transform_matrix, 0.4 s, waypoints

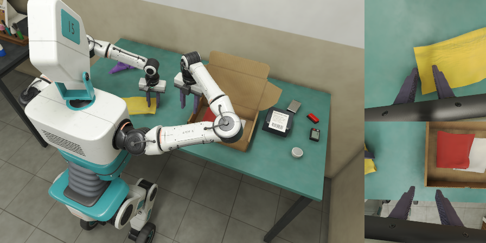R 357 -302 173, 0 0 -100, -10 -99 0, 51. L 434 -64 14, -1 5 -100, -30 95 5, 35. Base. Camera -360 -579 1018, 58 25 -77, 40 -91 1
right matrix: 0.995 -0.101 -0.001 0.357 -0.101 -0.995 -0.001 -0.302 -0.001 0.001 -1.000 0.173; gripper: 0.051
left matrix: -0.953 -0.302 -0.015 0.434 -0.302 0.952 0.049 -0.064 -0.001 0.051 -0.999 0.014; gripper: 0.035
base: 0.000 0.000 0.000

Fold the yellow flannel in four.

right matrix: 0.995 -0.102 -0.001 0.357 -0.102 -0.995 0.000 -0.302 -0.001 0.001 -1.000 0.173
left matrix: -0.953 -0.301 -0.021 0.433 -0.302 0.952 0.057 -0.062 0.003 0.061 -0.998 0.012; gripper: 0.025
